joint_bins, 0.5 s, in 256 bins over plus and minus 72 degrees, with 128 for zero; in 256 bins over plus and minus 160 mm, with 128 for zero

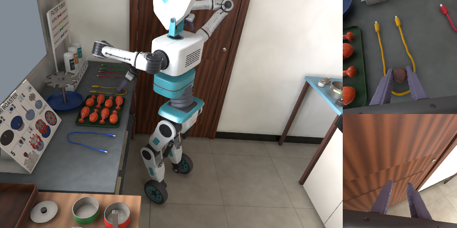R joints 25 138 14 139 -67 108 -58, 219 -446 1199, 5 -70 -71, -100 -6 -1, 36. L joints 95 20 -120 128 -126 90 142, 395 135 849, 47 25 -85, 47 -88 0, 32. Torso joints 362. Base. Camera -715 1309 1793, 41 -71 -58, -83 -55 10

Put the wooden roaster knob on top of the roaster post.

128 128 128 128 128 128 128 71 133 132 133 131 134 129 124 0 128 128 128 128
